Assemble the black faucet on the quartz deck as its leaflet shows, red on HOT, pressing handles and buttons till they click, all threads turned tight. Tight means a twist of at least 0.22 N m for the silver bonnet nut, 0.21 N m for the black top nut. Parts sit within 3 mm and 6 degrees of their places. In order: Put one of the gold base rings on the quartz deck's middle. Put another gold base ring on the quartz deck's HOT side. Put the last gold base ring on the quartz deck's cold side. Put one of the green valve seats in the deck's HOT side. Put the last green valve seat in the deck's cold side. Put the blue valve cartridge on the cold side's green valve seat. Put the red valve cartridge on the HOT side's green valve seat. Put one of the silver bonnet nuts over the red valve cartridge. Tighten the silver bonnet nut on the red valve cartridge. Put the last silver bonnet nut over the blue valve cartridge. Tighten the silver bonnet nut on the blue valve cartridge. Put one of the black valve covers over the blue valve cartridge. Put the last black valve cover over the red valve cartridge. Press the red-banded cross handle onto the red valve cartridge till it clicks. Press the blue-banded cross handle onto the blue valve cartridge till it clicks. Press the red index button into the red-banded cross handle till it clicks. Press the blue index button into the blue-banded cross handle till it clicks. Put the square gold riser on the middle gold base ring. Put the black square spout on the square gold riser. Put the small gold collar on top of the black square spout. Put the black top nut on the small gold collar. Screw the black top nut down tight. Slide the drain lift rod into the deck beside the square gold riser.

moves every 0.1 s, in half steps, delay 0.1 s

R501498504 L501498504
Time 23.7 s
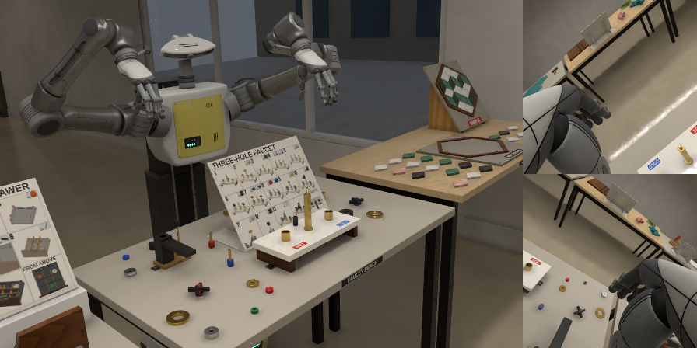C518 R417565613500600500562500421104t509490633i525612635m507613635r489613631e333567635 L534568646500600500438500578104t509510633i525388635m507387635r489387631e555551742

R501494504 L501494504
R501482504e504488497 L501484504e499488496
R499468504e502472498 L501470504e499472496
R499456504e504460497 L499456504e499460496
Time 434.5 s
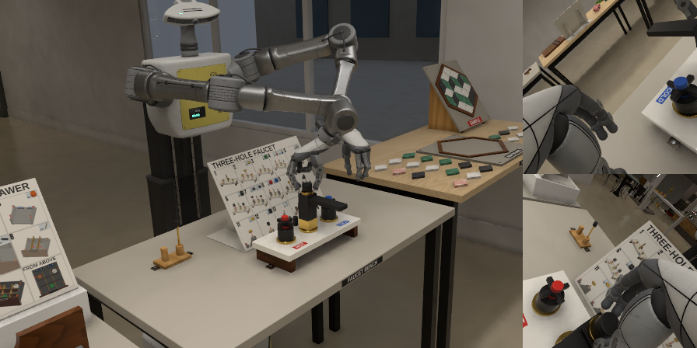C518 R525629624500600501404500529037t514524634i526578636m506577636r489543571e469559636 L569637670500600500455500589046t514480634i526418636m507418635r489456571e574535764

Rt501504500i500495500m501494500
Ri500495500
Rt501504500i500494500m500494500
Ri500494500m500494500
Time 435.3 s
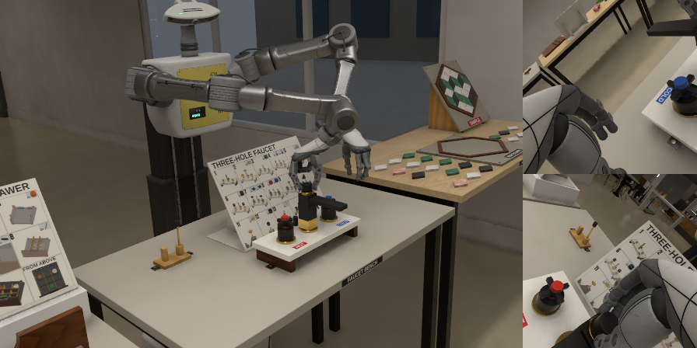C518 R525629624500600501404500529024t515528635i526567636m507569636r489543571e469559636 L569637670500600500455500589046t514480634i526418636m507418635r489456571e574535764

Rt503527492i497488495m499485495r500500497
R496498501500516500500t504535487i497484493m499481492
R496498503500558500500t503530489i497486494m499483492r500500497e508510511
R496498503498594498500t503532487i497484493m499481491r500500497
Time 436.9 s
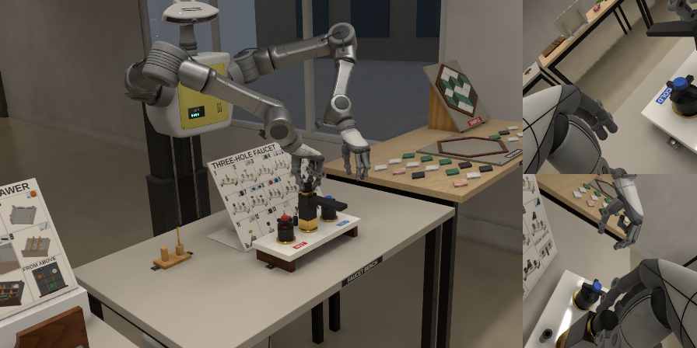C518 R526629624499600500589501546017t515532634i529564635m505565635r489546560e433529613 L569637670500600500455500589046t514480634i526418636m507418635r489456571e574534763

R500498502500568500500t503539482
R500496500496544501500t503540482i493482492
R500494500496516501500t503540482
Rt503540482
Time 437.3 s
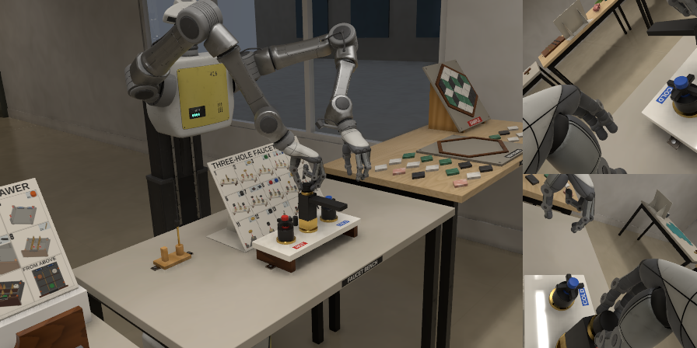C518 R526629624500600501600500500017t515531634i529564635m505565635r489546560e455507640 L569637670499600500455500589046t514480634i526418636m507418635r489456571e574534763

Rt503540482i495480492
Rt502531488i496484494m500486493
Rt500511497i498494498m500495498
Rt500499500i499500500m500501500
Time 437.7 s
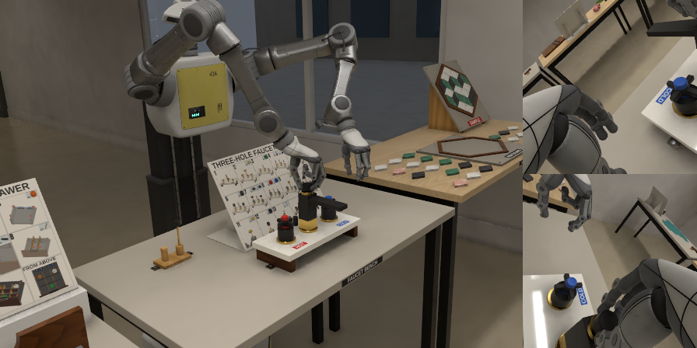C518 R526629624500600501600500499018t515531634i528565635m505565635r489546560e456506642 L569637670500600500455500589046t514480634i526418636m507418635r489456571e574534763

Ri500501500
Rt500500499
Ri500501500m500501500
Rt500500499i500503500m500503500
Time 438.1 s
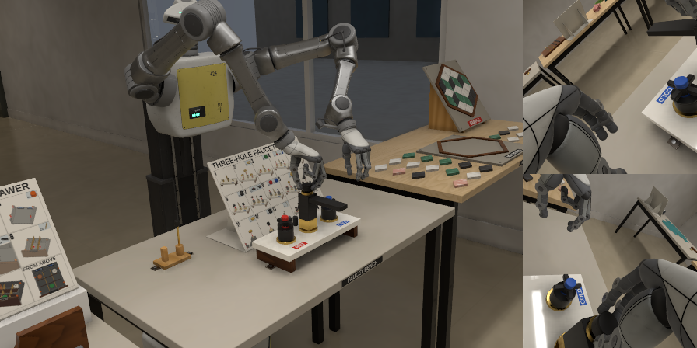C518 R526629624500600501600500499023t515527634i528567635m505566635r489546560e456506642 L569637670499600500455500589046t514480634i526418636m507418635r489456571e574534763

Rt500497500i499507500m500507500r500499503
Rt499495500i498510499m501510500r500498506
Ri498507500r500498508
R496500501t500499500m501504500r500498507
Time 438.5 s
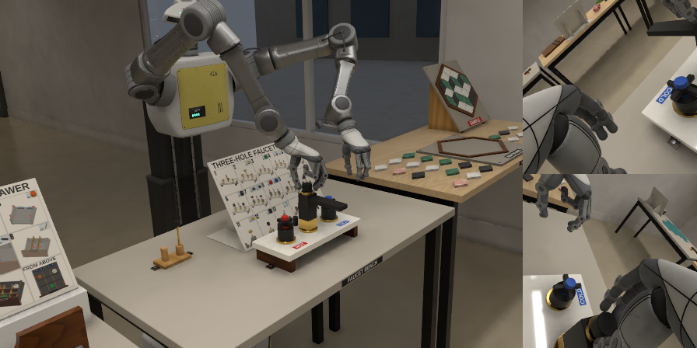C518 R526629624500600501600500499035t514524634i526575635m506575635r489545564e456506642 L569637670499600500455500589046t514480634i526418636m507418635r489456571e574534763

Rm501501500r500499505
R496500501500496500500
R497500505500472500500
R497500509502446500500
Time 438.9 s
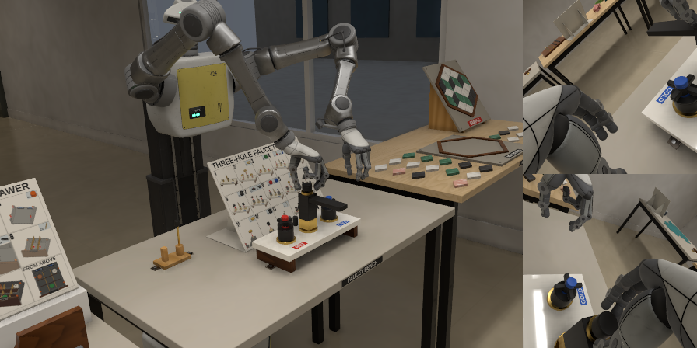C518 R526629624499600500600501504037t514523634i526577635m507577635r489543571e455506641 L569637670499600500455500589046t514480634i526418636m507418635r489456571e574534763

R496500499500436498500e368632337
R493496485500428498500t500501500e388666370
R492494491502416498500e436670417
R494494499504406497500e492646465
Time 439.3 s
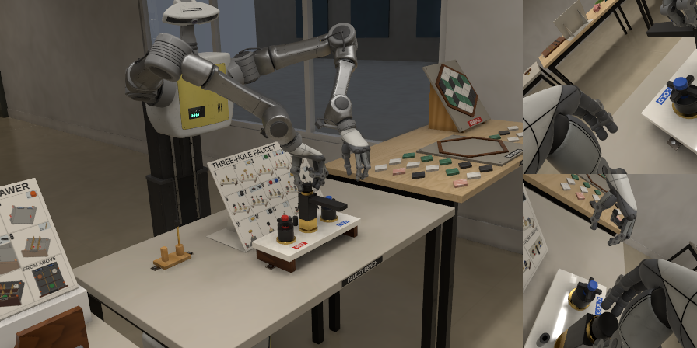C518 R526629624499600499585502552037t514524634i525577635m507577635r489543571e434529614 L569637669500600500455500589046t514480634i526418636m507418635r489456571e574534763

R497496505504398499500
R497498507502392502500r500500501
R495500505502392502500e604560554
R495500505502392502500
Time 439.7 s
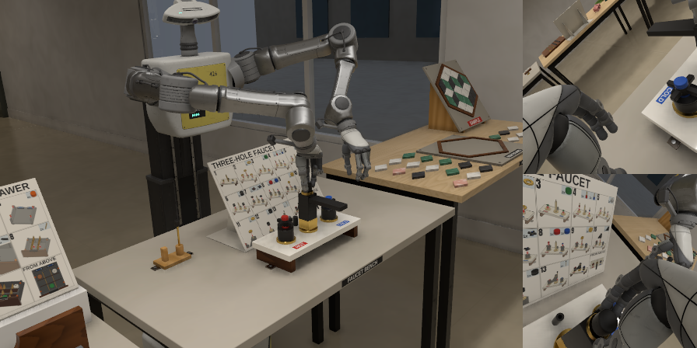C518 R526629624501600499525501597037t514524634i525577635m507577635r489543571e438553611 L569637670500600500455500589046t514480634i526418636m507418635r489456571e574534764

R495500505500390502500e618530588
R495500505498392502500e613518597
R495496505498392502500
R495496505498390502500e577514585
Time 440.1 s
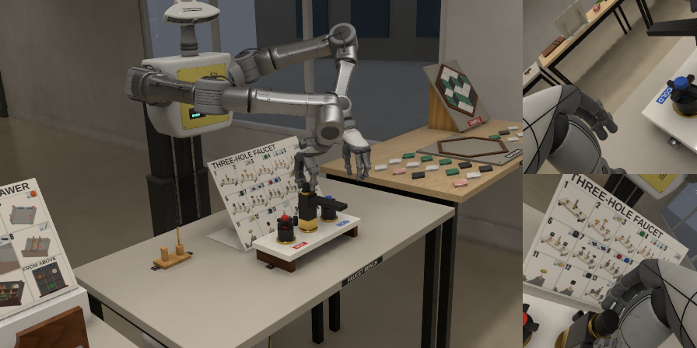C518 R526629623502600501447500585037t514524634i525577635m507577635r489543572e459559626 L569637670500600500455500589046t514480634i526418636m507418635r489456571e574534764

R492498503498390502500
R492498501496412503500
R494498503496454503500
hold
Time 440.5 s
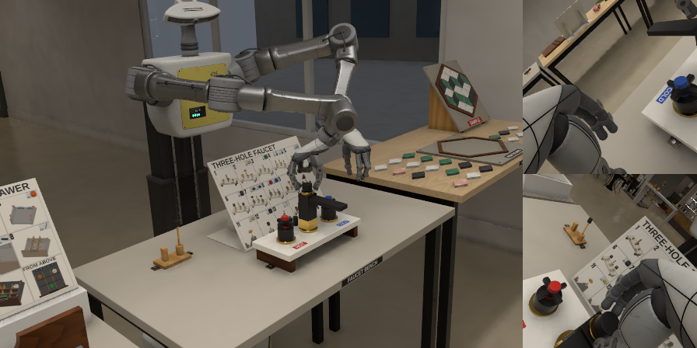C518 R525629624500600501405500531037t514524634i525577635m507577635r489543572e468559636 L569637670499600500455500589046t514480634i526418636m507418635r489456571e574534763

hold
R494500503500500500500
hold
hold
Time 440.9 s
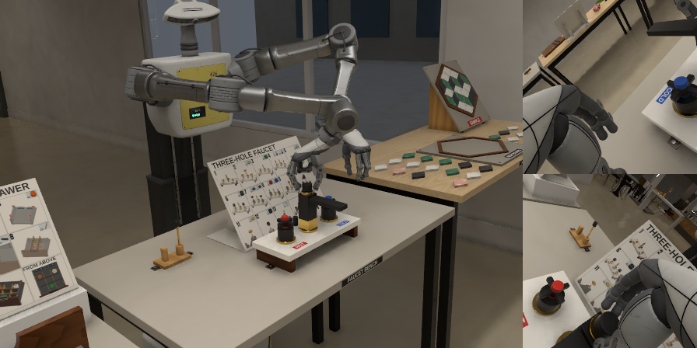C518 R525629624500600500404500529037t514524634i525577635m507577635r489543572e469559637 L569637670499600500455500589046t514480634i526418636m507418635r489456571e574534763

Rt500502500i500497500m500497500
Rt501504500i500495500m500495500
Ri500495500
Rt501503500i500495500m500495500
Rt500503500i500495500m500495500
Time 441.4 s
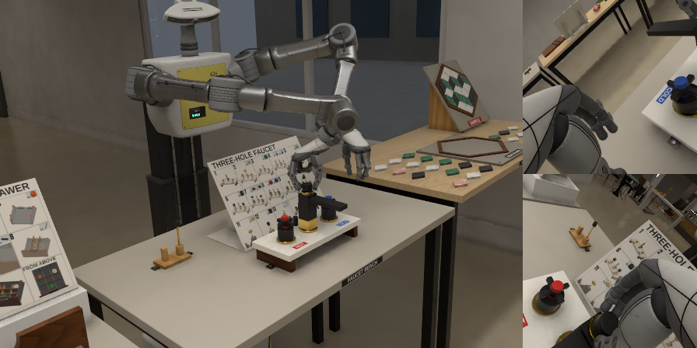C518 R525629624500600500404500529028t515528634i525572635m507572635r489543572e469560636 L569637670499600500455500589046t514480634i526418636m507418635r489456571e574534764

Ri500495500m500495500
Rt500498500i500495500m500495500
Rt500505499i500497499m500497499
Rt502521494i498490497m499491496r500501497
Rt504536486i497484493m499485492r500500497
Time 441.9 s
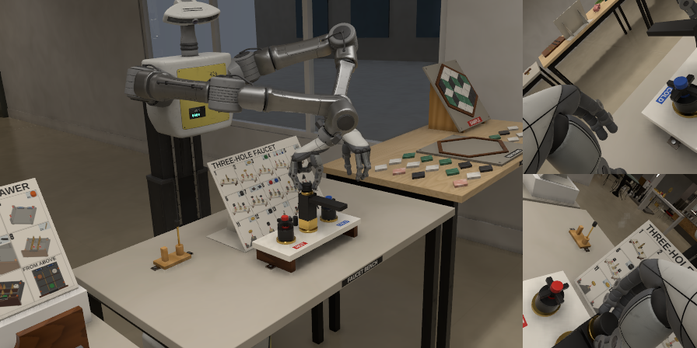C518 R525629624500600500404500529023t515528634i526567636m507568636r489543572e469559636 L569637670500600500455500589046t514480634i526418636m507418635r489456571e574534763

R496498501500520500500t505540482i497481492m499482490r500500497e510504515
R496496503500562500500t505540483i497479492m499481491r500500497
R494496503500594498500t504539483r500500497
R494498501500608498500t504538483r500500497e465498457
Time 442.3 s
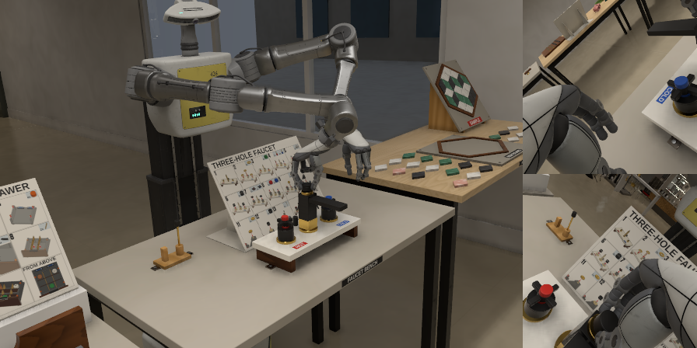C518 R526629624499600500418500557019t516532633i526568635m505566634r489544567e469560637 L569637670499600500455500589046t514480634i526418636m507418635r489456571e574534763

R494498501500608500500t504538483m501483492r500500497
R496496503500608500500t504538483i496478491r500501497
R498496502502608498500t504538483r500501497e409480424 Le501502494
R498498500501608496500t504538483r500501497
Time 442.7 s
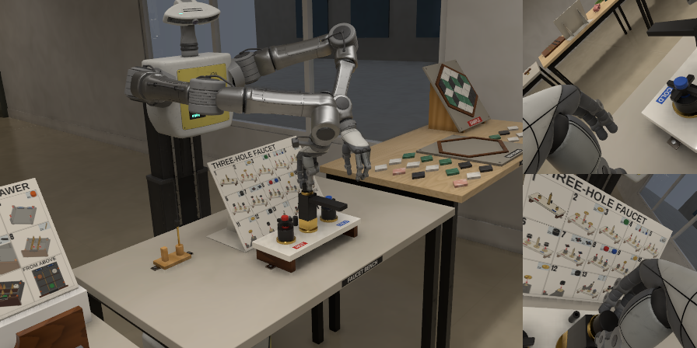C518 R526629624498600499485501599019t515531634i526567635m505566634r489544563e456558623 L569637670499600500455500589046t514480634i526418636m507418635r489456571e574534764

R498498500499608496500t504538483r500501498e401462441
R498496500500608498500t504538483e414446457
R500498500502604498500t504539483r500502499e438428478
R500498500499596496500t503539483
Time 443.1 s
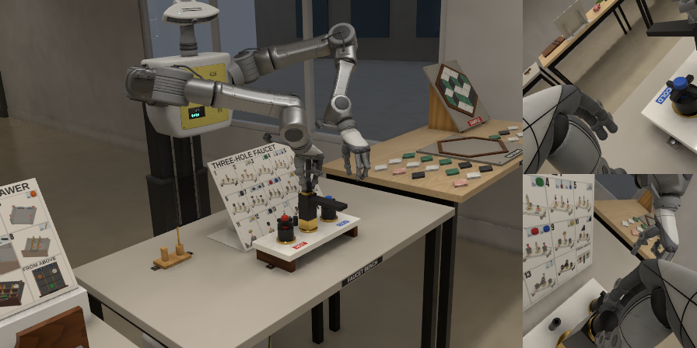C518 R526629624498600500561501579019t515531634i525567635m506566634r489545561e435548610 L569637670500600500455500589046t514480634i526418636m507418635r489456571e574535764

R500498502500588498500t503539482e516376538
R503500506500580498500t503539482
R501500506500574500500t503539482
R500498502500568500500t503540482i497480492m500485493
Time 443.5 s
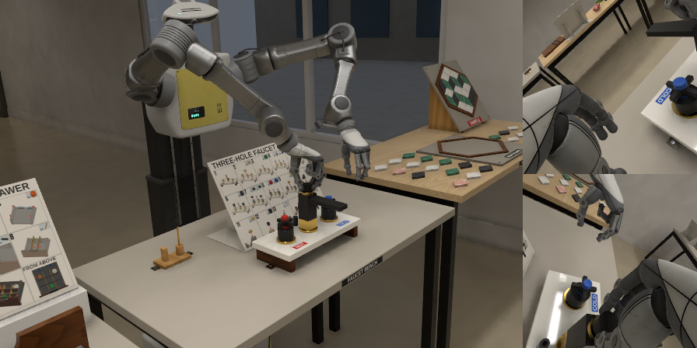C518 R526629624500600501597500526019t515530634i525566635m505565634r489547560e438521619 L569637670500600500455500589046t514480634i526418636m507418635r489456571e574535764

R500496500496544501500t503540482
R500496500494516501500t503540482
Rt503540482
Rt503540482
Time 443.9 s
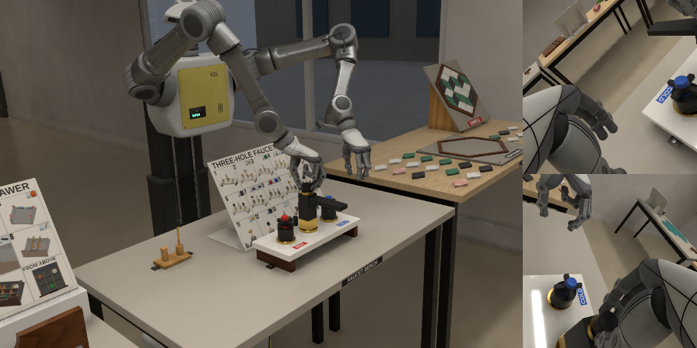C518 R526629624500600500600500499019t515531634i525567635m505565634r489547560e455506641 L569637670499600500455500589046t514480634i526418636m507418635r489456571e574534763

Rt502532487i497483494m500487494
R500496500t500513497i499493498m500495498
Rt500499500i500500499m500501500
R500496500500500500500i500501500
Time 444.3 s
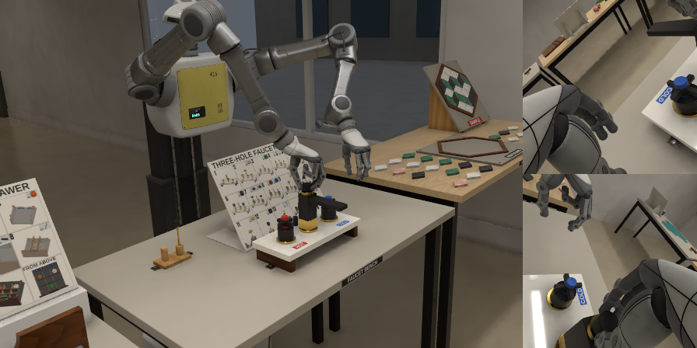C518 R526629624500600500600500499020t515530634i526567635m505566635r489547560e456506642 L569637670499600500455500589046t514480634i526418636m507418635r489456571e574534764

Rm500501500
Rt500501499i500501500m500501500
Rt500499499i500503500m500503500
Rt499496500i500507500m500507500r500499503
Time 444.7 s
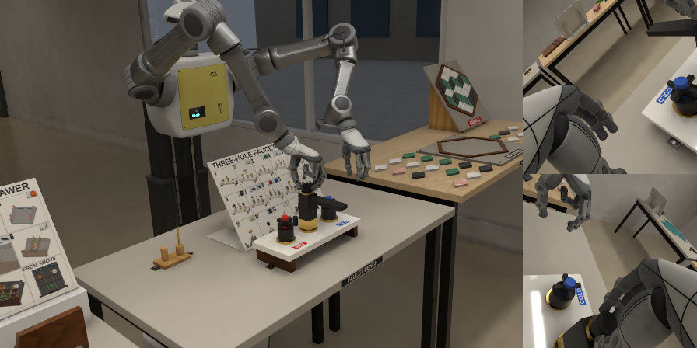C518 R526629624500600500600500499025t515527634i526569635m505567635r489547560e456506642 L569637670500600500455500589046t514480634i526418636m507418635r489456571e574534763

Rt499495500i500508500m501509500r500499505
R496500501r500499506
Rt500499500r500499506
Rt500501500r500499505
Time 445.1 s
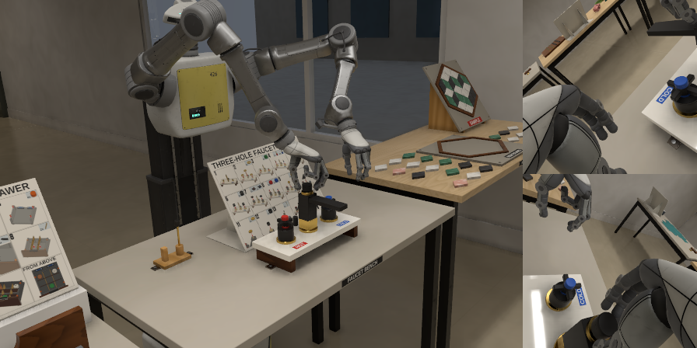C518 R526629624500600500600500499038t514522634i526577635m506576635r489546566e456506642 L569637670499600500455500589046t514480634i526418636m507418635r489456571e574535764

R496498501500496500500m500501500r500498504
R497500505500476500500
R497502509502450500500t500501500
R496500501502438500500r500500501e370624337
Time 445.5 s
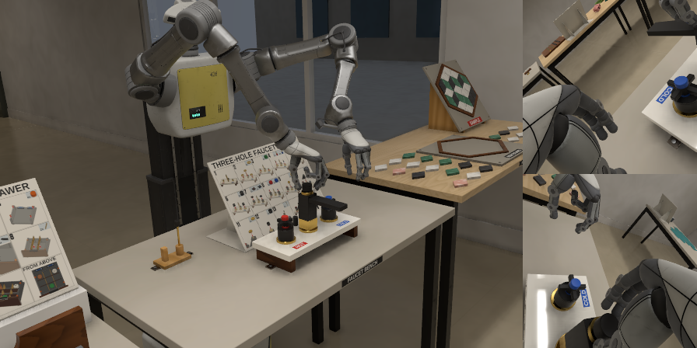C518 R527629625499600500599501512037t514523634i526577635m506577635r489544571e453508637 L569637670499600500455500589046t514480634i526418636m507418635r489456571e574534764

R494496489500432498500e382662359
R494494489500422498500e424672407
R493494495502412500500e476654455
R494496503504402499500
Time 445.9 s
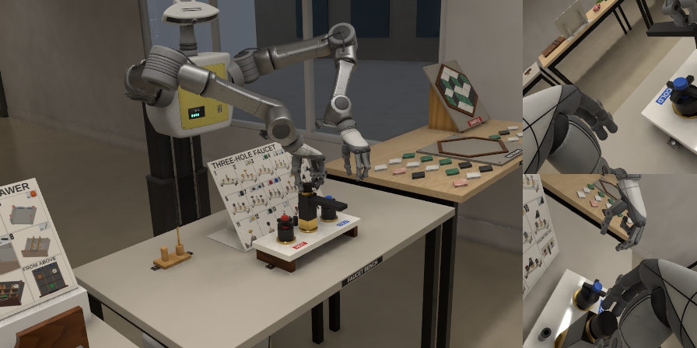C518 R526629623499600498578502563037t514524634i526577635m506577635r489544571e431535611 L569637669500600500455500589046t514480634i526418636m507418635r489456571e574535764

R497498507504394499500e573590527
R497500505502392502500
R497498505502390502500
R495500505500390502500e619532584
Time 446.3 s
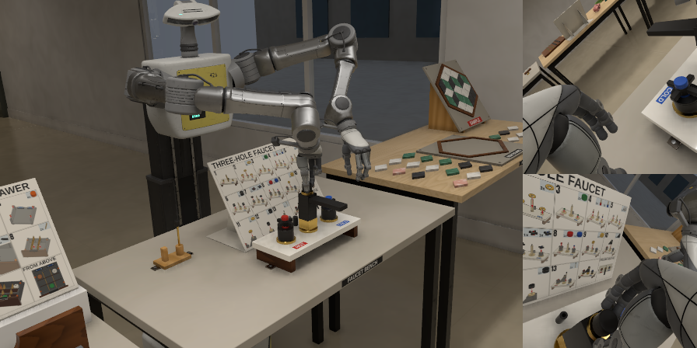C518 R526629624501600499511500599037t514524634i526577635m506577635r489544571e441555613 L569637670500600500455500589046t514480634i526418636m507418635r489456571e574535764

R493502505500392502500e617514596
R495496505498392502500e605516598
R495496505498392502500
R492498503496392503500e557508566
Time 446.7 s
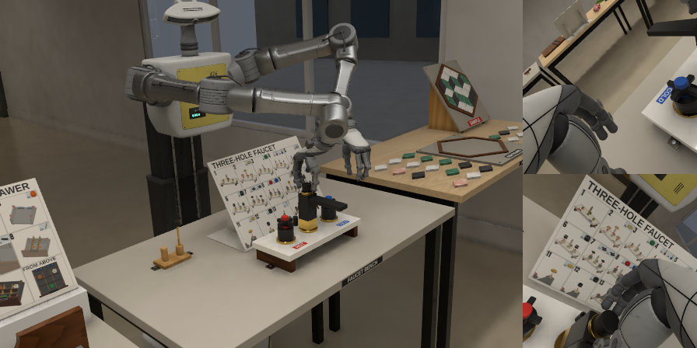C518 R526629624501600501435500576037t514524634i526577635m506577635r489544571e462559629 L569637670499600500455500589046t514480634i526418636m507418635r489456571e574534764

R492498501496400503500
R494498503498440502500
R494500503498480502500
hold
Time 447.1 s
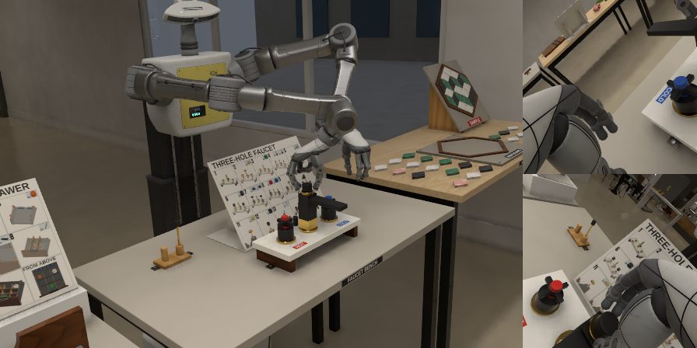C518 R525629624500600501405500530037t514524634i526577635m506577635r489544571e469559636 L569637670499600500455500589046t514480634i526418636m507418635r489456571e574534763

hold
Rt500501500i500499500m501499500
Rt501504500i500496500m501496500
R494496501
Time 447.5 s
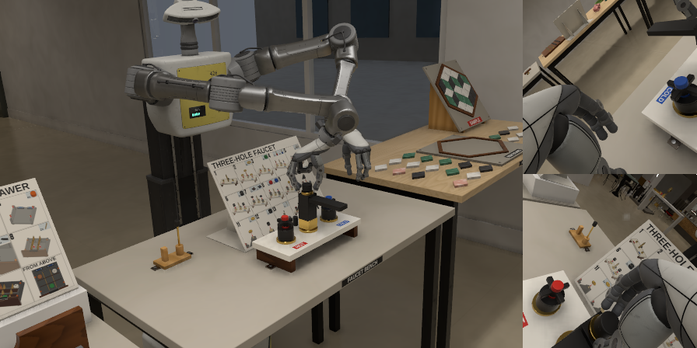C518 R526629624499600500404499529036t514524634i526577635m507577635r489544571e469559637 L569637670499600500455500589046t514480634i526418636m507418635r489456571e574534763

Ri500496500m500496500
Rt500503500i500496500m500496500
Ri500496500
Rt500503500i500496500m500496500
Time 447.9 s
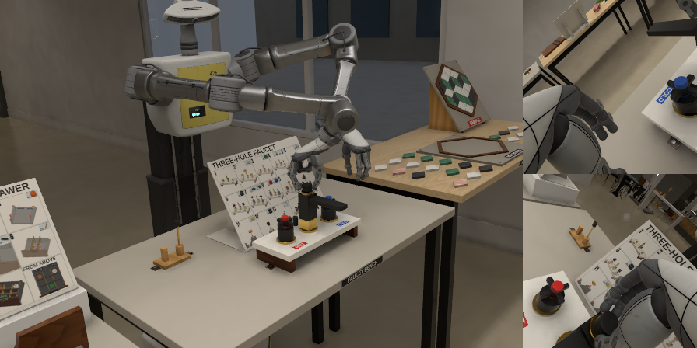C518 R525629624499600500404499529027t515528634i526571635m507571635r489544571e469559637 L569637670499600500455500589046t514480634i526418636m507418635r489456571e574534763

Rt500498500i500496500m500496500
Ri500496500m500501500
Ri500495500
Rt501509499i499497499m499496499r500500499
Rt502525493i498490496m499488496r500500497
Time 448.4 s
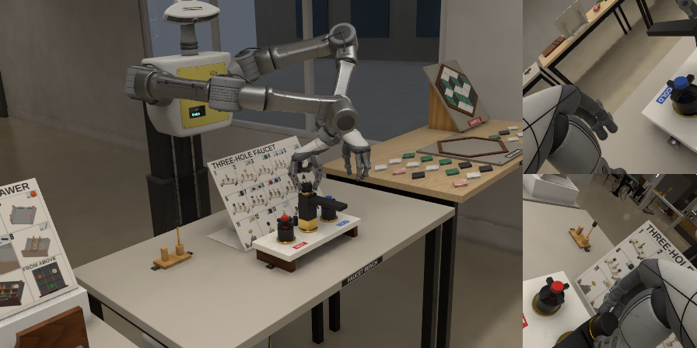C518 R525629624499600500404499529026t515527634i526567636m507571635r489544571e469559637 L569637670500600500455500589046t514480634i526418636m507418635r489456571e574534763

Rt504536486i497484493m499482492
Rt502528490i498486495m499486494r500500497
R494498503500510498500t502527490m499486494r500500497
R494498503500548498500t502527490r500500497
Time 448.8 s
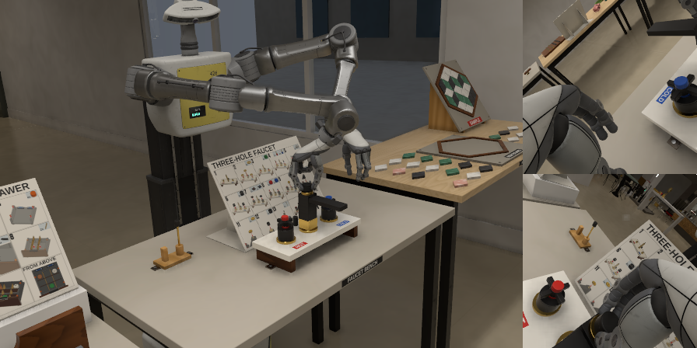C518 R525629624499600500404499529019t515531633i526566635m507568634r489544568e469559637 L569637670499600500455500589046t514480634i526418636m507418635r489456571e574534763

R494498503500588500500t502527490i497486495r500500497
R496498503500604500500t502529490i497485495m500485494r500501497e480502475
R496498503500608498500t503533487i497483494m500483493r500501497
R498498502500608498500t503536484i496481492m499481491r500501497e427486427
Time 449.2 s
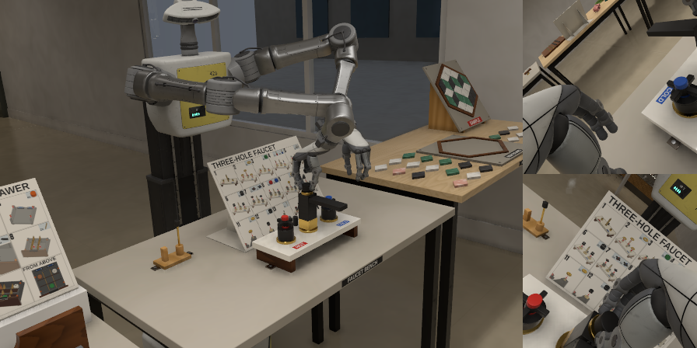C518 R525629624499600500434500575019t516532633i526566635m506569635r489544565e466560633 L569637670500600500455500589046t514480634i526418636m507418635r489456571e574534763

R498498502502608498500t504538483i496480492m499480491r500501497
R500498502502608498500t504538483
R502498500501608496500t503538483r500501499e403468437
R502498500499608496500t503538483
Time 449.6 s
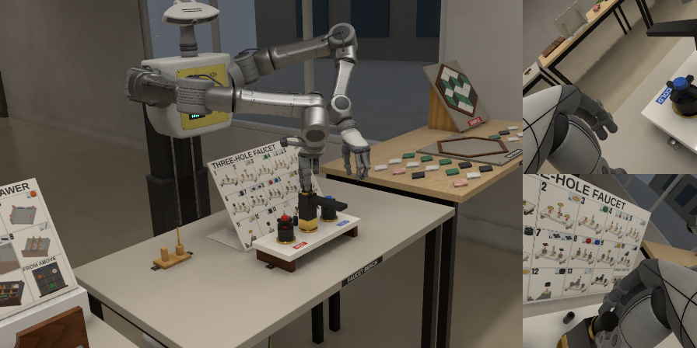C518 R525629624498600500510501600019t515531634i526565635m507568635r489545561e446556616 L569637670500600500455500589046t514480634i526418636m507418635r489456571e574535764

R502498500499606496500t503538483e430430471
R502498498499596496500t503538483i496481492
R504500499500590498500t504539482e502388524
R504500501500582498500t504539482
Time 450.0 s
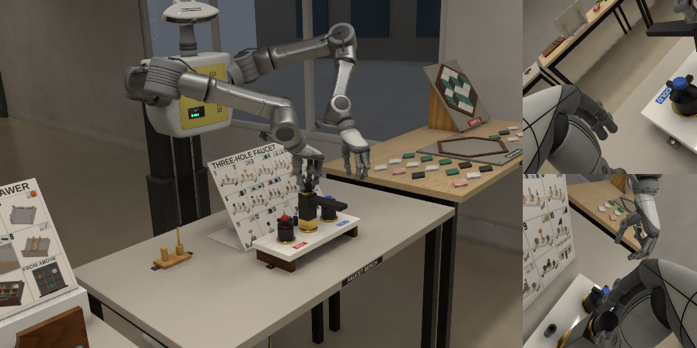C518 R526629624499600500577501564019t515531634i527565635m508568635r489546561e431540610 L569637670500600500455500589046t514480634i526418636m507418635r489456571e574535764

R503502504500572500500t504539482i495483493
R500500500498570500500t504540482
R499496496496554501500t504541482m498483492e610426638
R499496494494526501500t504540482
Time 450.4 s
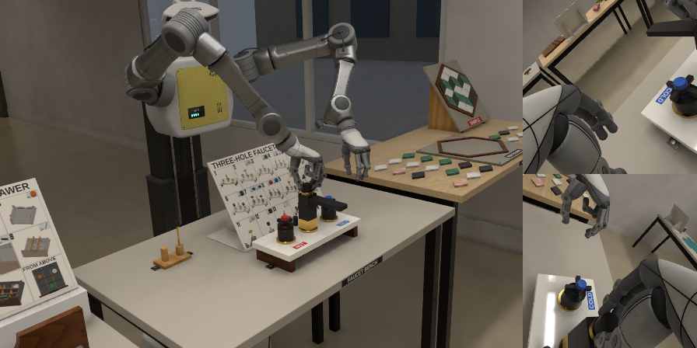C518 R526630625500600503599500511019t515530634i525564634m507567634r489546561e449510632 L569637670500600500455500589046t514480634i526418636m507418635r489456571e574534763

Rt504540482
Rt504541482
Rt504540482i498483493
Rt501522493i499491497m500491496
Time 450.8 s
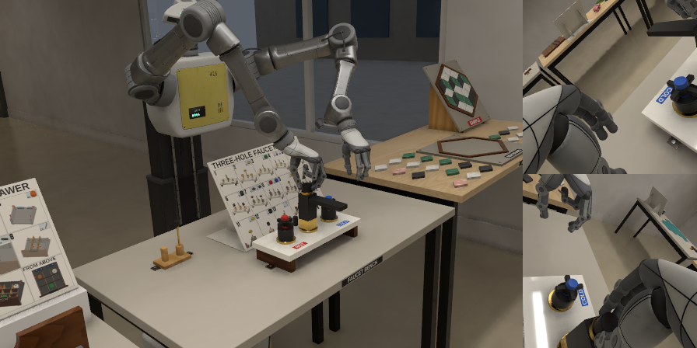C518 R526629625500600502600500499019t515530634i524564635m506567634r489546561e456507641 L569637670500600500455500589046t514480634i526418636m507418635r489456571e574534763

Rt500499500i499500500m500499500
Ri499501500m500501500
hold
R495498497498498500500t500501500i500500499m500501500
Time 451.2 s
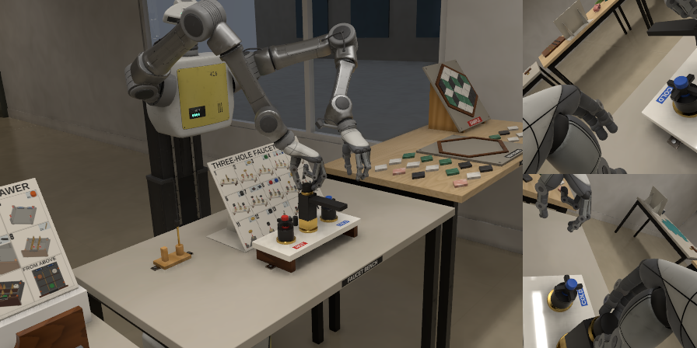C518 R526629624500600501600500499023t515527634i524566635m506567635r489546561e456506641 L569637670499600500455500589046t514480634i526418636m507418635r489456571e574534763

R496498499i500500499m500502500
Rt500498499i500504499m500505500
Rt499496499i500510500m500508500r500498505
Ri500511501m500507501r500497507
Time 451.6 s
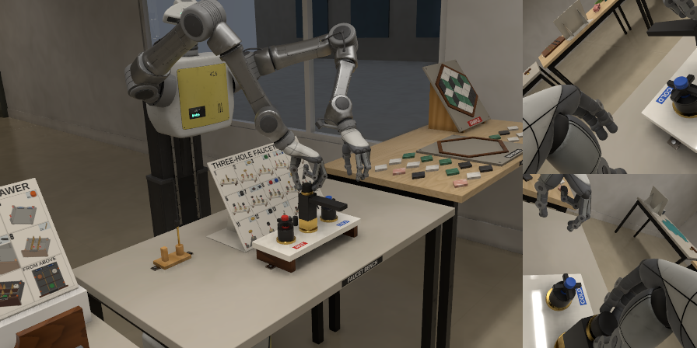C518 R526629624500600501600500499027t515526634i525569635m506570634r489546561e456506642 L569637670500600500455500589046t514480634i526418636m507418635r489456571e574534763

Rt500498500i501506501r500497507
R496500503500484500500t500501501r500500506
R497502509502456500500
R497502505502436500500i500499500e372616336
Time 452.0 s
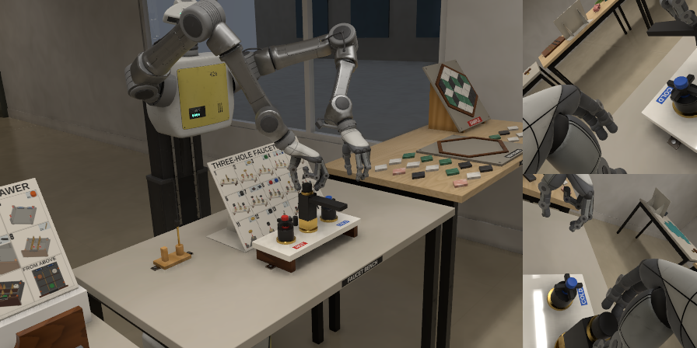C518 R527629624499600500600500504038t514523634i525578635m506576635r489543569e454507639 L569637670499600500455500589046t514480634i526418636m507418635r489456571e574534763

R494496491500428498500t500501500r500500501e372660349
R492492487500418498500e414676394
R493494493502408498500e471658448
R494496501504398499500e527630492
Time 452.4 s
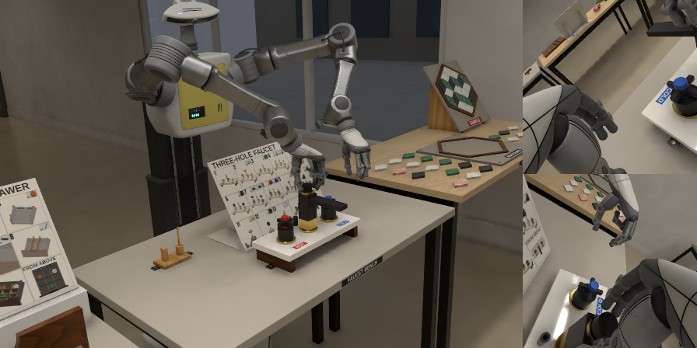C518 R526629624499600499584502555037t514524634i525577635m506577635r489544571e432534611 L569637669500600500455500589046t514480634i526418636m507418635r489456571e574534764

R497498507504394499500
R497500507502392502500e597570549
R495502505502390502500
R495500505500390502500e621526586
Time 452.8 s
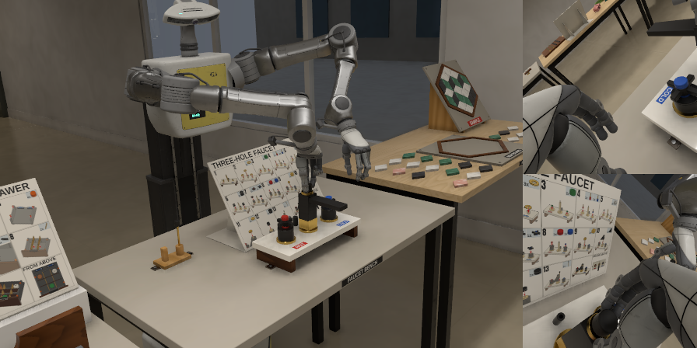C518 R526629624501600499521500598036t514524634i525577635m506577635r489544571e442555613 L569637670500600500455500589046t514480634i526418636m507418635r489456571e574534764

R494500503500390502500
R494494503498392502500e603522597
R493498505498392502500
R492498503498392502500e556506568
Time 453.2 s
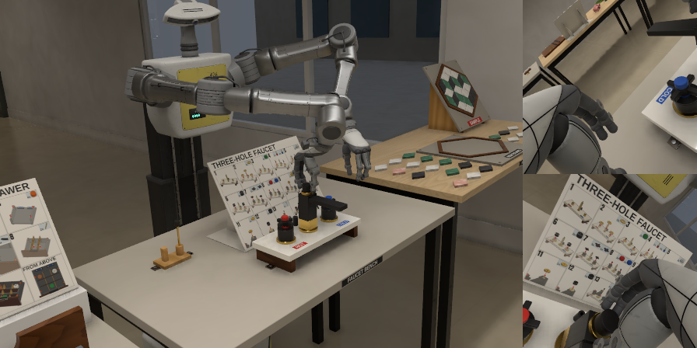C518 R526629623501600501443500582036t514524634i525577635m506577635r489544571e462559630 L569637670499600500455500589046t514480634i526418636m507418635r489456571e574534764

R492498503496402503500e537498543
R494496503496440503500
R494498503498478502500
hold
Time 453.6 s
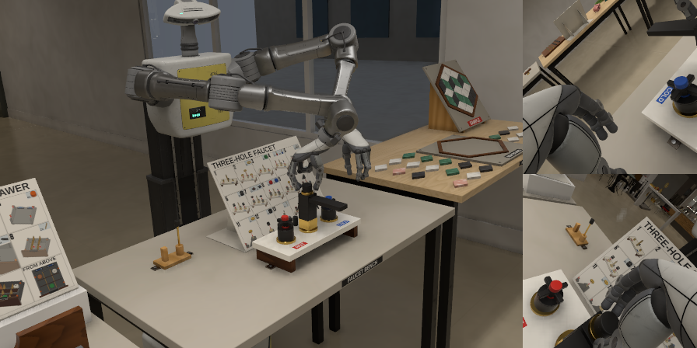C518 R526629624500600501405500531036t514524634i525577635m506577635r489544571e469559637 L569637670499600500455500589046t514480634i526418636m507418635r489456571e574534763

hold
Rt500502500i500498500m500498500
Rt501505500i500495500m500495500
Rt501505500
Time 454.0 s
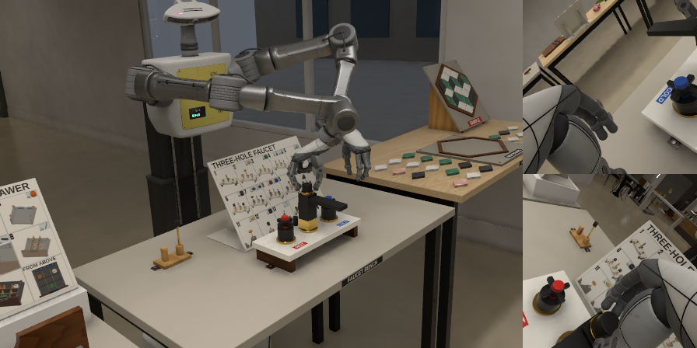C518 R526629624499600500404499529036t514524634i525577635m506576635r489544571e469559637 L569637670499600500455500589046t514480634i526418636m507418635r489456571e574534764

Rt501505500i500495500m500495500
Rt501504500i500495500m500495500
Rt500499500i500495500m500495500
Rt500499500i500495500m501500500
